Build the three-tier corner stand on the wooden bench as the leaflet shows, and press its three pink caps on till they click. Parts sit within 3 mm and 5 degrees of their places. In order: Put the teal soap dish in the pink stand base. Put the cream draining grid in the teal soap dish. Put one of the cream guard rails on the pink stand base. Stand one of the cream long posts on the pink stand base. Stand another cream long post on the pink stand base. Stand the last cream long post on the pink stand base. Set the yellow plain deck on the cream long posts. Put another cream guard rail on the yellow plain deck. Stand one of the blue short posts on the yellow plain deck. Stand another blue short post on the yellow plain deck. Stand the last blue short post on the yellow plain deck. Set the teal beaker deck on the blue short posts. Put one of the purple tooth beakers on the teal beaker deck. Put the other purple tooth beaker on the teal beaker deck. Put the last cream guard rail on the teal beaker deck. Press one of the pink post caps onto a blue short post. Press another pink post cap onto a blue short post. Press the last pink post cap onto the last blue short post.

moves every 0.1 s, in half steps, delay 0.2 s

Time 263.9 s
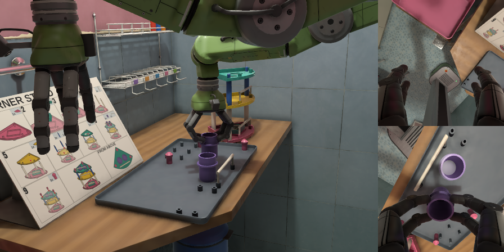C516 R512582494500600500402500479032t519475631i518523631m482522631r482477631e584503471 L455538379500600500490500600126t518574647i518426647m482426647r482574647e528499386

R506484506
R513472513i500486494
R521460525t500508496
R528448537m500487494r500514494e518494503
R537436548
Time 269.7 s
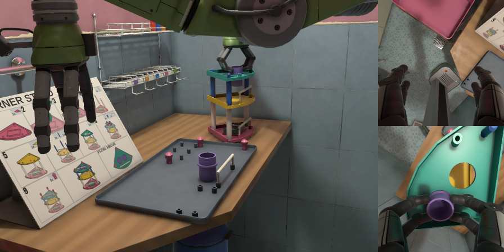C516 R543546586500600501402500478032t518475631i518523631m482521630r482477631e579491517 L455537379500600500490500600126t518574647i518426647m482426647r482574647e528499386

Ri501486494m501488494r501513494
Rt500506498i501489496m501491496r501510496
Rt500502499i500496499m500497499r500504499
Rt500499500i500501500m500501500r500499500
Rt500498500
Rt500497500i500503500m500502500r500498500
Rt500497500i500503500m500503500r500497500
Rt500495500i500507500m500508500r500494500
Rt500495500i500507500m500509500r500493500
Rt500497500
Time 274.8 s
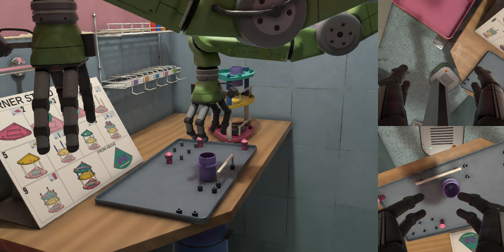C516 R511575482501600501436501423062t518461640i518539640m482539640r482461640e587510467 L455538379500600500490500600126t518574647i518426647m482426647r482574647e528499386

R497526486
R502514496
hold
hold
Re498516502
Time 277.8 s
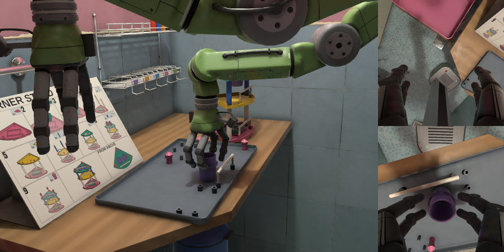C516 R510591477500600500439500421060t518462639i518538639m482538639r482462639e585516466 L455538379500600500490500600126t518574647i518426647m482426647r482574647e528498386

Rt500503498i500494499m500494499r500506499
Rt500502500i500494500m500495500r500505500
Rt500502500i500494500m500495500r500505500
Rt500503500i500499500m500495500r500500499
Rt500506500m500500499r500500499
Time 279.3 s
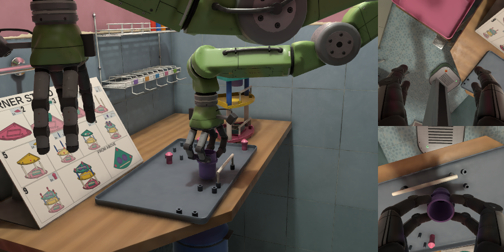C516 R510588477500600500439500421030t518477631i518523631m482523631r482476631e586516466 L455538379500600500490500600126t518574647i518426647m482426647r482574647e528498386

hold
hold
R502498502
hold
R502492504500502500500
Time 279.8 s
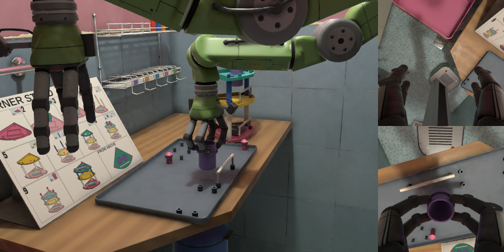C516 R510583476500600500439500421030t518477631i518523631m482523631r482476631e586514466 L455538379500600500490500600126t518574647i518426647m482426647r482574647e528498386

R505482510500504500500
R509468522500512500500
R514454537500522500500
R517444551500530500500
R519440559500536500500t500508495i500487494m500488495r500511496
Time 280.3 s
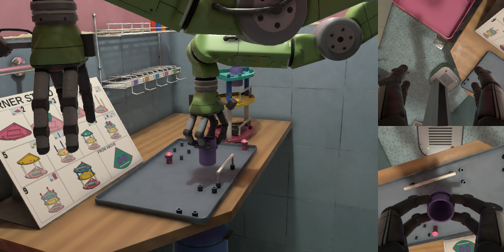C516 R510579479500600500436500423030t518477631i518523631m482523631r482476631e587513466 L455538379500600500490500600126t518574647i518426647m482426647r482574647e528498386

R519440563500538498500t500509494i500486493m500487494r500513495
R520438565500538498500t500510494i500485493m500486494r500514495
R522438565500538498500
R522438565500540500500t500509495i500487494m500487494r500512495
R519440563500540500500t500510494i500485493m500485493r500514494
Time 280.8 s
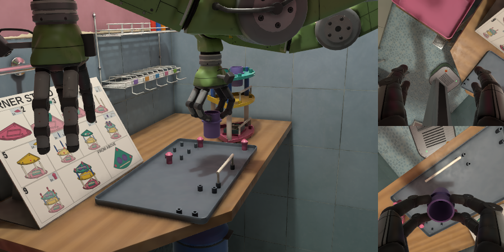C516 R514564494500600499416500446030t518477631i518523631m482523631r482476631e587507470 L455538379500600500490500600126t518574647i518426647m482426647r482574647e528498386

R519440563500538500500t500509495i500487494m500487494r500512495
R522440565502538498500t500507496i500489495m500489495r500510496e487476523 Le500498500
R522440565502538498500e483482527
R520442565500538498500t500508496i500488495e484484529
R520444565500538500500t500507496i500489495e484476531
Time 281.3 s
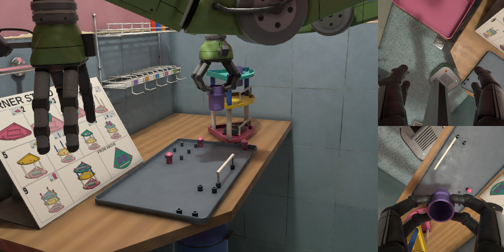C516 R519549510500600499402500478030t519477631i518523631m482523631r482477631e586499474 L455537379500600500490500600126t518574647i518426647m482426647r482574647e528498386

R520446565500538500500e486474531
R522448565500540500500e486476533
R522452565502540500500
R522456567502538498500
R522460567500538498500
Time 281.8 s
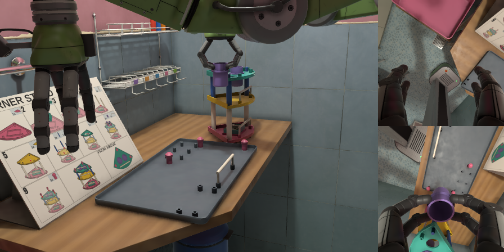C516 R524535527500600499401500513030t519477630i518523631m482523631r482476631e582494482 L455538379500600500490500600126t518574647i518426647m482426647r482574647e528498386

R522464567500538500500
R522470567502538500500
R522476567502538500500t499507496i500488495
R522484569502538500500
R522492569500538502500t499508495i500487494m500487494r500512495
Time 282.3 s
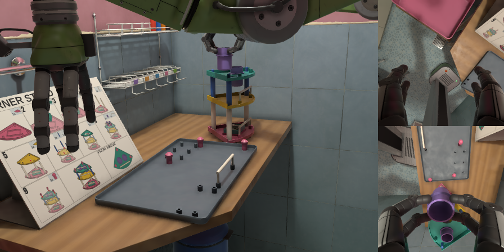C516 R529525545500600499411501546030t519477630i518523631m482523631r482476631e580484492 L455538379500600500490500600126t518574647i518426647m482426647r482574647e528498386

R522500569500538502500t500510495i500486494m500486493r500513495
R522506567502538500500i500485493
R519516561502536500500
R517528549502530500500i500486494m500485493r500514494
R512534533502520502500
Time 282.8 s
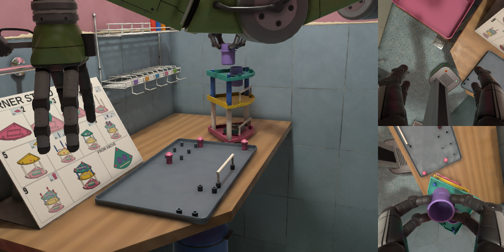C516 R534524563500600498432501574030t518477630i518523631m482523631r482476631e578480503 L455537379500600500490500600126t518574647i518426647m482426647r482574647e528498386

R505532514502510502500
R502524502
R502512496502500500500t500509496i500487495m500488495r500512496
Rt500507497i500489496m500490496r500510497
Rt500507496
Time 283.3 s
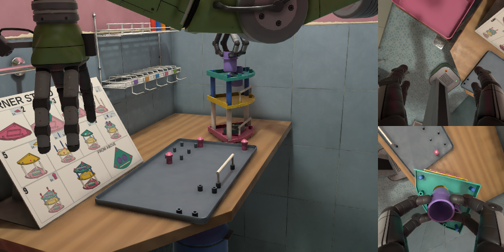C516 R536531571499600498445501584030t518477630i518523631m482523631r482476631e578482508 L455537379500600500490500600126t518574647i518426647m482426647r482574647e528498386

Rm500489495
hold
hold
R502504498502500500500
R502510498502500498500
R502512496502500498500
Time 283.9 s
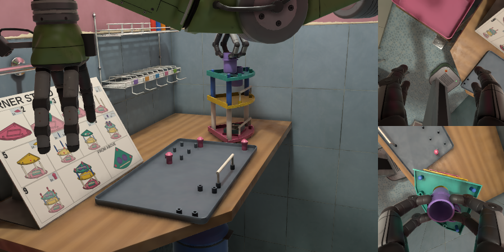C516 R536532571500600499445501583030t519477630i518523631m482523631r482477631e578483508 L455537379500600500490500600126t518574647i518426647m482426647r482574647e528498386

R500510498
R502508498
R502510498
R502516498
R502520498
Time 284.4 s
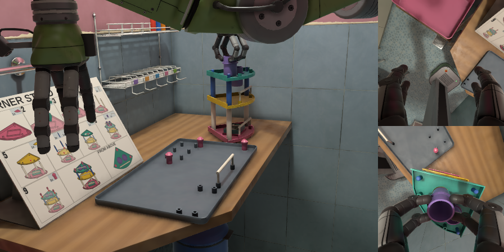C516 R536535571501600500445500583030t519477630i518523631m482523631r482477631e578485507 L455537379500600500490500600126t518574647i518426647m482426647r482574647e528498386

R502522498
R502522500
R502522500
R502522498
R502520498
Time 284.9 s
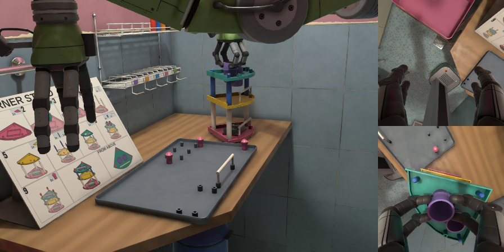C516 R536541571501600500445500583030t519477630i518523631m482523631r482477631e578488507 L455537379500600500490500600126t518574647i518426647m482426647r482574647e528498386

R502520498
R502516498
R502510498
hold
hold
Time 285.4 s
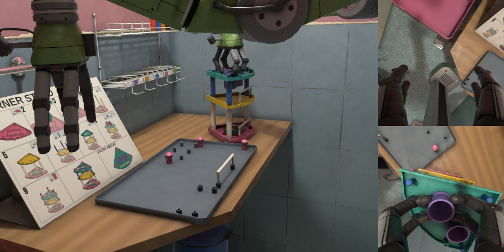C516 R536546571501600500445500583030t519477630i518523631m482523631r482477631e578490507 L455537379500600500490500600126t518574647i518426647m482426647r482574647e528498386

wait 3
R502500498
hold
hold
Rt500504498i500494498m500494498r500505498
Rt500500501i500499500m500499500r500501500
Rt500499500i500501500m500501500r500499500
Rt500498500i500502500m500502500r500498500
Rt500497500i500503500m500503500r500497500
Rt500497500i500503500m500503500r500497500
Rt500493501i500508500m500508500r500492500
Ri500507499r500494499
Rt500495500m500505499
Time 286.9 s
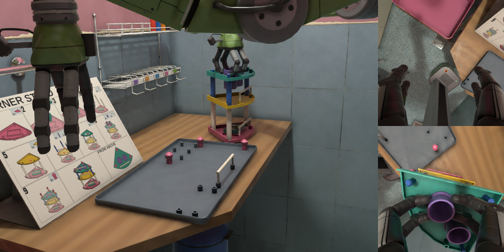C516 R536546571501600500445500583034t519474631i518525632m482525631r482474631e578491506 L455537379500600500490500600126t518574647i518426647m482426647r482574647e528498386

hold
R502492498
R500478498
R493466490
R481458477502496502500
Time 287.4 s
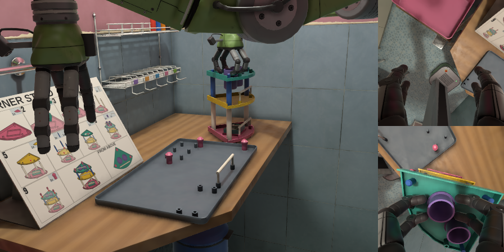C516 R536546571501600500445500583048t519468631i518532631m482532631r482468631e578491506 L455537379500600500490500600126t518574647i518426647m482426647r482574647e528498386

R466460458504490504500e493496474
R449462443508488506500e490504464
R436468429508486506500e488506459
R430472422508484508500e486506457
R429480418508482508500
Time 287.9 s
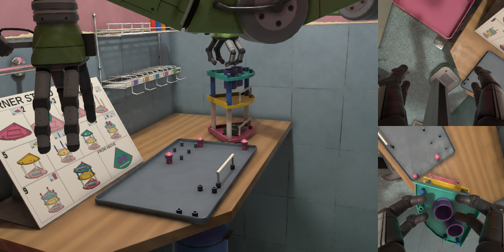C516 R529537563498600504441496580049t519467631i518532631m482532630r482468631e577489501 L455537379500600500490500600126t518574647i518426647m482426647r482574647e528498386

R431490414508482508500
R439502409507484510500
R453518402507484510500
R469532402507484510500
R485546401507484510500
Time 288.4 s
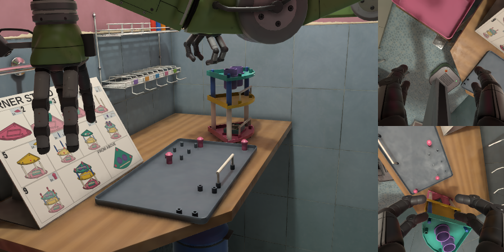C516 R511533542490599511430485570049t519467631i518532631m482532630r482468631e575492488 L455538379500600500490500600126t518574647i518426647m482426647r482574647e528498386

R499556404507484510500
R511566409505484510500
R519572415505486510500
R526576419504486508500e570550456 Le500498500
R530578422504486508500
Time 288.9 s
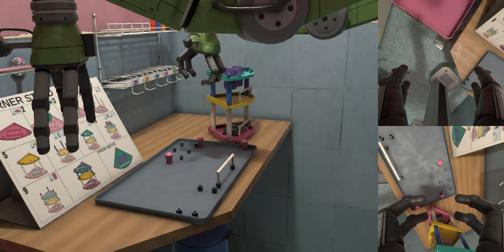C516 R506545517481597516422475558049t519467631i518532631m482532630r482468631e586503474 L455538379500600500490500600126t518574647i518426647m482426647r482574647e528498386

R534578424504486508500
R534576424505486510500
R534578424505486510500
R534576428502486508500
R531572434502488508500
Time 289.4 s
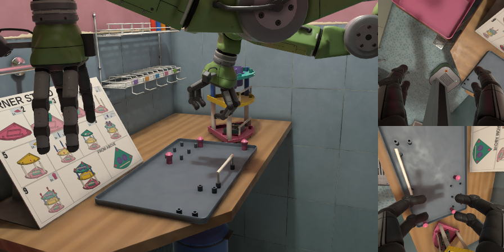C516 R513565497471594518418467547049t519467631i518532631m482532630r482468631e605513464 L455538379500600500490500600126t518574647i518426647m482426647r482574647e528497386

R527562444502490508500
R522554455502490508500
R516542467
R509534483
R506522494
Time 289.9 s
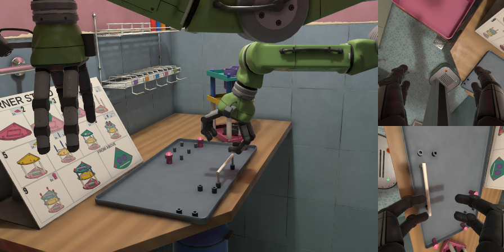C516 R520582481464592517416460537049t519467631i518532631m482532630r482468631e619517462 L455537379500600500490500600126t518574647i518426647m482426647r482574647e528497386

R502510498
hold
R502500500500498500500
hold
hold
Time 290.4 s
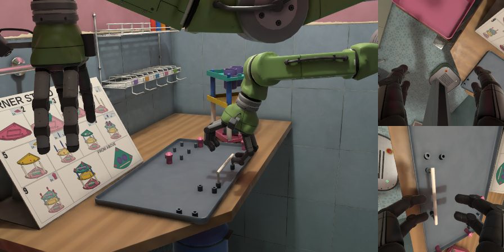C516 R521587478463591517416459536049t519467631i518532631m482532630r482468631e620518462 L455538379500600500490500600126t518574647i518426647m482426647r482574647e528497386

hold
hold
hold
R500498502
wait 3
R502500500t500506500i500494500m500494500r500506500
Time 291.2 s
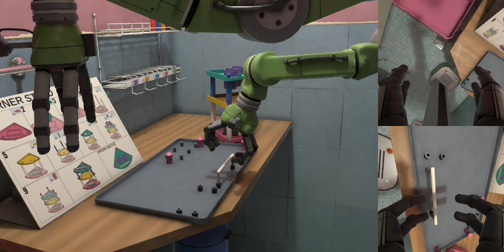C516 R521587479463591517416459535049t519467631i518532631m482532630r482468631e620518462 L455537379500600500490500600126t518574647i518426647m482426647r482574647e528497386

R502502498498502502500t500511500i500488500m500489500r500511500
R502506498t500511500i500488500m500488500r500512500
R502506500t500505500i500495500m500496500r500504500
R500506500t500501499i500498499m500497499r500503499
R502508500t500497500i500498500m500498500r500502500
R502516500t500501500i500496500m500496500r500504500
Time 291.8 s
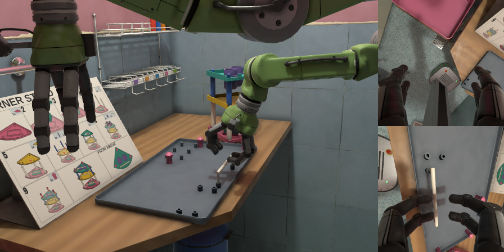C516 R521588479462591516417459537027t519478631i518522631m482522631r482478631e620518462 L455537379500600500490500600126t518574647i518426647m482426647r482574647e528497386

R502522500t500503500
R502522500t500501500i500499500m500499500r500501500
R502520500t500504499i500495498m500495498r500505498
R502518500t500501500i500499500m500499500r500501500
R502514500t500502499i500497499m500498499r500503499
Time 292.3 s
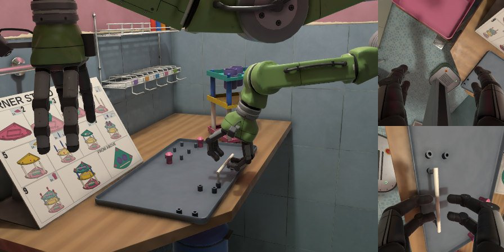C516 R521593479462591516416459536024t519479631i518519631m482519630r482481630e620519462 L455537379500600500490500600126t518574647i518426647m482426647r482574647e528497386

R502508500t500504498i500494498m500494498r500506498
Rt500501501i500501501m500501501r500499501
hold
Rm500504502
Rt500503500i500498501m500498501r500502501
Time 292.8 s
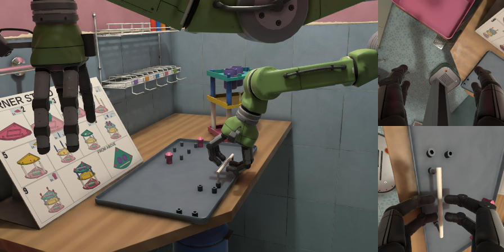C516 R521596479462591516417459536015t519483629i518514629m482514629r482486629e619520462 L455537379500600500490500600126t518574647i518426647m482426647r482574647e528497386

Rt500506500i500495500m500495500r500505500
Rt500506500
Rt500505500i500495500m500495500r500505500
Rt500504500i500495500m500495500r500505500
Rt500503500i500495500m500495500r500505500
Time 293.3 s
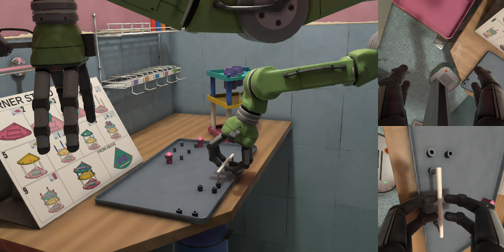C516 R521596479462591516417459536009t519487631i518513631m482513630r482487631e619520462 L455537379500600500490500600126t518574647i518426647m482426647r482574647e528497386

Rt500499500i500499500m500499500r500501500
Rt500501498i500496498m500497498r500503498
Rt500503496i500493495m500494495r500506495
Rt500504497i500494496m500494496
Rt500503498r500506497
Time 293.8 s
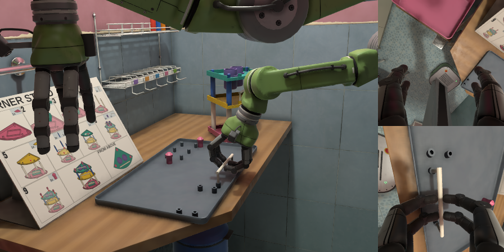C516 R521596479462591516417459537005t519489631i518510631m482510631r482489631e619520462 L455537379500600500490500600126t518574647i518426647m482426647r482574647e528497386

R502496500
R502490500
R502478500
R502468500
R502464500
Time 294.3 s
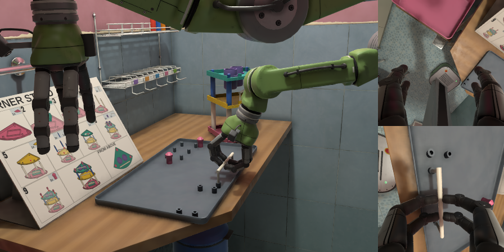C516 R521595479462591516417459537004t519489630i518509630m482510630r482490630e619520462 L455538379500600500490500600126t518574647i518426647m482426647r482574647e528497386

R500466500
R500478500
R502492500
R502498500
hold
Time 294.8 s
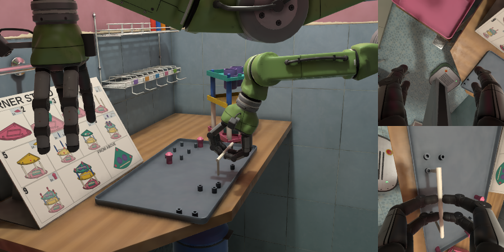C516 R521587478462591516417459536004t519489630i518509630m482510630r482490630e620518462 L455537379500600500490500600126t518574647i518426647m482426647r482574647e528497386

R500498500
R496488502t500501500i500497499m500497499r500504498
R490476507i500498499
R483462519m500498499r500503498
R474452531t500501499
R466440546500502500500i500498499m500498499r500502499
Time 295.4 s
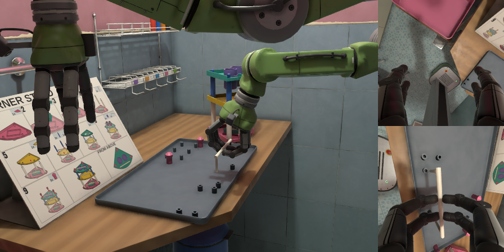C516 R519584479462591516417459536005t519489630i518509630m482510630r482490630e620517462 L455537379500600500490500600126t518574647i518426647m482426647r482574647e528497386

R463432556
R467426566t500501500
R476426571500502500500i500499499
R486422573
R496420574502504500500
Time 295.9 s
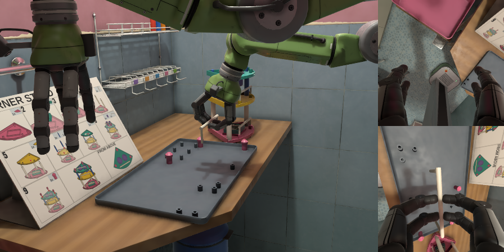C516 R511568493462591516417459537005t519488630i518509630m482510630r482490630e610515462 L455538379500600500490500600126t518574647i518426647m482426647r482574647e528497386

R504422574
R510422576
R516424575500502500500
R520424577502502502500
R526430579
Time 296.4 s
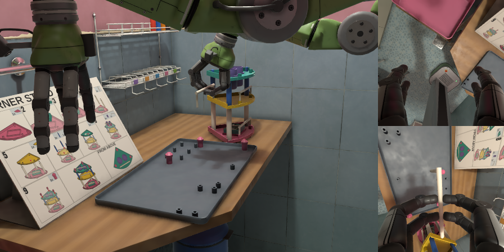C516 R510548513462591517418458539005t519489631i518510630m482510630r482490630e601510466 L455538379500600500490500600126t518574647i518426647m482426647r482574647e528497386

R530434582502502500500
R539442584500504500500
R545450586
R553460585
R557470587502502500500
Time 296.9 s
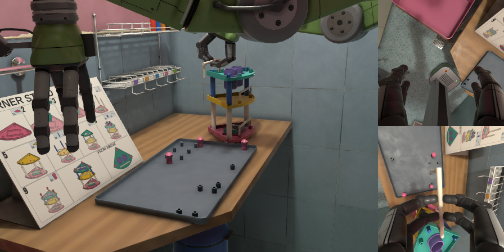C516 R518531534461590518419457540005t519489631i518510630m482510630r482490630e595504473 L455537379500600500490500600126t518574647i518426647m482426647r482574647e528497386

R563478587e496494540 Le500498500
R567484585
R569490584500502500500e501494524 Le496508500
R568498580
R566508571
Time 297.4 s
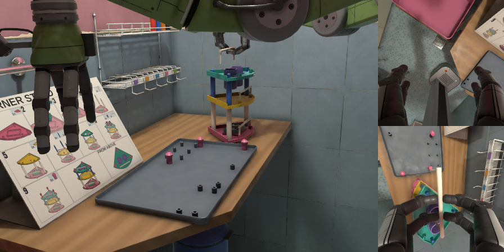C516 R533525556461590519419457541005t519489631i518510630m482510630r482490630e594501484 L455537379500600500490500600126t518574647i518426647m482426647r482574647e528497386

R559518561
R548528543
R536532530
R521532515
R508526504
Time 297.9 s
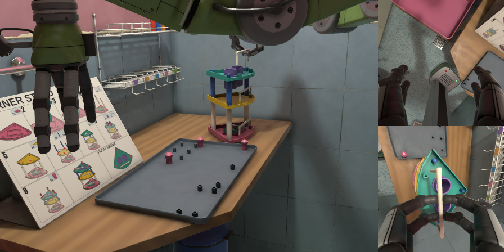C516 R547529572461590518420457541005t519489631i518510630m482510630r482490630e596499493 L455537379500600500490500600126t518574647i518426647m482426647r482574647e528498386

R502514498
hold
hold
hold
hold
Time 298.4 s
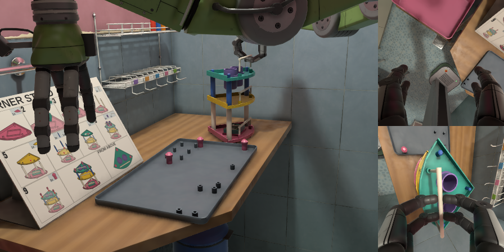C516 R549534574462590519420457541005t519489631i518510630m482510630r482490630e597501493 L455537379500600500490500600126t518574647i518426647m482426647r482574647e528498386

R502502498
R502504498500500498500
R502506498
R500506498
R500506498
R502504498
R502504498
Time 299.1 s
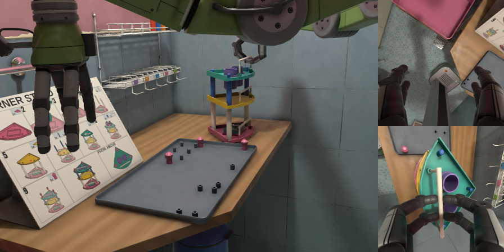C516 R549535574462591519419458541005t519489631i518510630m482510630r482490630e597502493 L455537379500600500490500600126t518574647i518426647m482426647r482574647e528498386

R502506498
hold
hold
hold
hold
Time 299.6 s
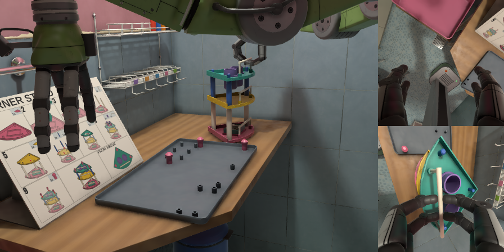C516 R549537574463591519419458541005t519489631i518510630m482510630r482490630e597503492 L455537379500600500490500600126t518574647i518426647m482426647r482574647e528498386

hold
R502498498
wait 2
R502502498
R502506498
R502508498
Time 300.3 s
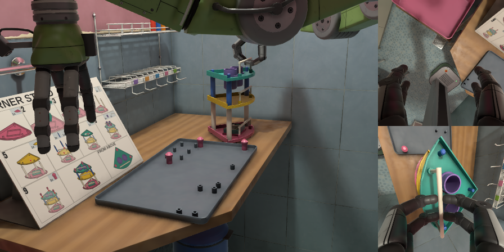C516 R549537574462591519419458541005t519489631i518510630m482510630r482490630e597503492 L455537379500600500490500600126t518574647i518426647m482426647r482574647e528498386

R502506498
R502504498
R502504498
hold
hold
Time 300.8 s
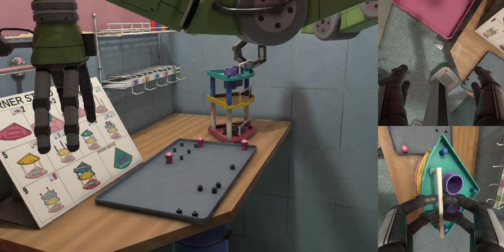C516 R549539573463591519419458541005t519489631i518510630m482510630r482490630e597503492 L455537379500600500490500600126t518574647i518426647m482426647r482574647e528498386

hold
Ri500499500m500499500r500501500
Rt500500499i500499500m500499500r500501500
Rt500499500i500501500m500501500r500499500
Rt500498500i500502500m500502500r500498500
Rt500497500i500503499m500503499r500497499
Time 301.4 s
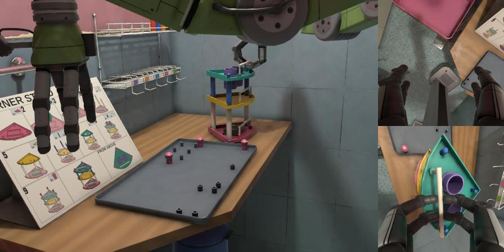C516 R549539573463591519419458541006t519488630i518510631m482511631r482489631e597503492 L455537379500600500490500600126t518574647i518426647m482426647r482574647e528498386

Rt500497500i500503500m500503500r500497500
Rt500495500i500506500m500506500r500494500
hold
hold
Ri500502500
hold
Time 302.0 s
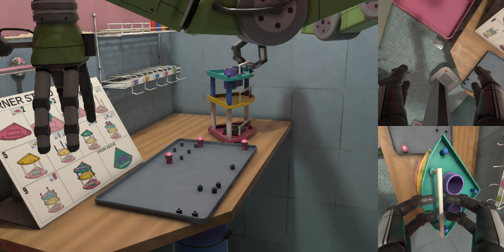C516 R549539573463591519419458541015t519483631i518515630m482515630r482484631e597503492 L455537379500600500490500600126t518574647i518426647m482426647r482574647e528498386

hold
R502494498
R502488498
R502478498
R502464500
